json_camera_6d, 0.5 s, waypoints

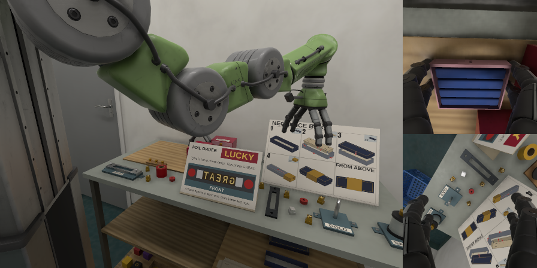R 338 2 629, -1 96 28, -28 -27 92, 126, tips 18 -74 147, 18 74 147, -18 74 147, -18 -74 147. L -5 88 1221, -1 96 28, 92 12 -38, 118, tips 18 68 147, 18 -66 147, -18 -66 147, -18 67 147. Base. Camera 456, 1 -96 -28
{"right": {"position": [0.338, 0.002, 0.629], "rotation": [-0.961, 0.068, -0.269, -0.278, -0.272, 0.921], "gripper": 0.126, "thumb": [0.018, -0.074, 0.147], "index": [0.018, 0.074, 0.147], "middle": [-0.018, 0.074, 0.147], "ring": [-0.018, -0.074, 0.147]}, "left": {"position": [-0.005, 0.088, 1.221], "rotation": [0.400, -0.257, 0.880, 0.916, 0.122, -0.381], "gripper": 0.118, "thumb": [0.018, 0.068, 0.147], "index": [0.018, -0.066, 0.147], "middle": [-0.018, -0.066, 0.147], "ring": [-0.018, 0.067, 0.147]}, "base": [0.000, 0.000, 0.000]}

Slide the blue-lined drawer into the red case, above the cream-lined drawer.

{"right": {"position": [0.338, 0.003, 0.629], "rotation": [-0.961, 0.070, -0.269, -0.278, -0.273, 0.921], "gripper": 0.126, "thumb": [0.018, -0.074, 0.147], "index": [0.018, 0.074, 0.147], "middle": [-0.018, 0.074, 0.147], "ring": [-0.018, -0.074, 0.147]}, "left": {"position": [-0.005, 0.088, 1.220], "rotation": [0.392, -0.256, 0.884, 0.920, 0.120, -0.373], "gripper": 0.103, "thumb": [0.018, 0.059, 0.150], "index": [0.018, -0.052, 0.150], "middle": [-0.018, -0.052, 0.150], "ring": [-0.018, 0.053, 0.150]}, "base": [0.000, 0.000, 0.000]}
